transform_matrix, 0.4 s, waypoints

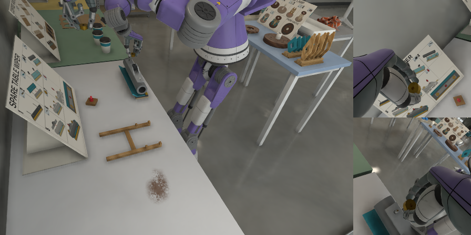R 307 -163 897, 0 0 -100, -90 -43 0, 19, tips 15 28 124, 23 62 125, 6 62 125, -10 43 55. L 541 84 1142, 0 0 -100, -96 28 0, 19, tips 14 -27 125, 24 -61 126, 6 -62 125, -10 -43 56. Base. Camera 615 851 1428, -39 -64 -66, -90 43 11
right matrix: 0.428 -0.904 0.002 0.307 -0.904 -0.428 0.002 -0.163 -0.001 -0.003 -1.000 0.897; gripper: 0.019; thumb: 0.015 0.028 0.124; index: 0.023 0.062 0.125; middle: 0.006 0.062 0.125; ring: -0.010 0.043 0.055
left matrix: -0.283 -0.959 -0.001 0.541 -0.959 0.283 -0.001 0.084 0.001 0.001 -1.000 1.142; gripper: 0.019; thumb: 0.014 -0.027 0.125; index: 0.024 -0.061 0.126; middle: 0.006 -0.062 0.125; ring: -0.010 -0.043 0.056
base: 0.000 0.000 0.000

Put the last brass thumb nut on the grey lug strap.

right matrix: 0.426 -0.905 0.002 0.318 -0.905 -0.426 0.003 -0.169 -0.001 -0.003 -1.000 0.892; gripper: 0.004; thumb: 0.016 0.042 0.121; index: 0.023 0.057 0.123; middle: 0.006 0.054 0.122
left gripper: 0.004; thumb: 0.015 -0.038 0.122; index: 0.023 -0.054 0.124; middle: 0.006 -0.057 0.123
